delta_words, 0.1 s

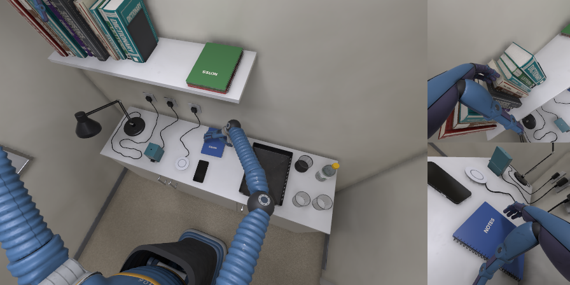R -98 1198 566, -3 99 -12, -96 0 28, 116, tips 15 -49 122, 23 135 125, 6 135 125, -11 136 120. L -488 283 617, 0 100 0, -34 0 -94, 116, tips 15 27 139, 23 -111 142, 6 -111 142, -10 -112 137. Camera 1234, -10 90 43, 99 11 0

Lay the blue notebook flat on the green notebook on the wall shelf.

R left 22 down 4 away 14 tipaway 0t500500500i500501499m500500500r500500500 L right 0 tipaway 0
